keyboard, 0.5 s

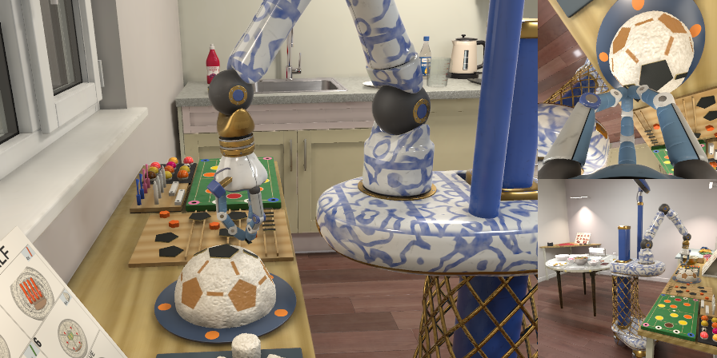R -47 386 880, 7 100 2, -60 3 80, 1, tips 0 -8 146, 9 4 147, -7 4 147. Base. Camera 536, -1 31 95, 100 2 0

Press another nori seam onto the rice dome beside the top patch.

> a12 f25 s45 e7 j3 x1
